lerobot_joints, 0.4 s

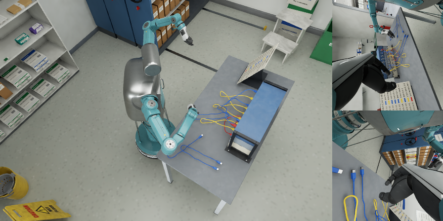R joints 72 71 -77 131 95 -39 -76, 400 -154 957, 54 23 -81, -40 92 0, 14, tips 15 26 124, 15 68 125, 6 43 74. L joints 95 94 -55 118 124 -68 -74, 412 348 1192, 64 1 -76, -1 100 0, 15, tips 15 -26 124, 15 -68 125, 6 -44 74. Torso joints 299. Base. Camera 260 -1094 2526, -5 52 -85, 100 -4 -9
{"right_j1.pos": 71.7, "right_j2.pos": 70.7, "right_j3.pos": -77.5, "right_j4.pos": 131.0, "right_j5.pos": 94.8, "right_j6.pos": -39.3, "right_j7.pos": -75.5, "right_grip.pos": 15, "right_thumb_x.pos": 15.2, "right_thumb_y.pos": 26.2, "right_thumb_z.pos": 123.9, "right_index_x.pos": 15.3, "right_index_y.pos": 67.9, "right_index_z.pos": 125.2, "right_middle_x.pos": 6.2, "right_middle_y.pos": 43.1, "right_middle_z.pos": 73.7, "left_j1.pos": 94.5, "left_j2.pos": 93.8, "left_j3.pos": -54.8, "left_j4.pos": 118.1, "left_j5.pos": 124.0, "left_j6.pos": -68.3, "left_j7.pos": -74.0, "left_grip.pos": 16, "left_thumb_x.pos": 15.0, "left_thumb_y.pos": -25.8, "left_thumb_z.pos": 124.4, "left_index_x.pos": 15.1, "left_index_y.pos": -67.9, "left_index_z.pos": 125.4, "left_middle_x.pos": 6.4, "left_middle_y.pos": -43.8, "left_middle_z.pos": 73.9, "t1.pos": 298.6, "forward.pos": 0.0, "left.pos": 0.0, "turn_left.pos": 0.0}

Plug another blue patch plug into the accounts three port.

{"right_j1.pos": 65.5, "right_j2.pos": 74.7, "right_j3.pos": -76.0, "right_j4.pos": 125.7, "right_j5.pos": 115.7, "right_j6.pos": -47.7, "right_j7.pos": -111.5, "right_grip.pos": 15, "right_thumb_x.pos": 15.0, "right_thumb_y.pos": 26.3, "right_thumb_z.pos": 123.9, "right_index_x.pos": 14.6, "right_index_y.pos": 68.0, "right_index_z.pos": 125.3, "right_middle_x.pos": 6.2, "right_middle_y.pos": 43.2, "right_middle_z.pos": 74.0, "left_j1.pos": 94.5, "left_j2.pos": 93.8, "left_j3.pos": -54.8, "left_j4.pos": 118.1, "left_j5.pos": 123.9, "left_j6.pos": -68.4, "left_j7.pos": -74.0, "left_grip.pos": 16, "left_thumb_x.pos": 15.0, "left_thumb_y.pos": -25.9, "left_thumb_z.pos": 124.4, "left_index_x.pos": 15.0, "left_index_y.pos": -67.6, "left_index_z.pos": 125.4, "left_middle_x.pos": 6.3, "left_middle_y.pos": -43.8, "left_middle_z.pos": 73.8, "t1.pos": 298.6, "forward.pos": 0.3, "left.pos": 0.1, "turn_left.pos": 0.0}
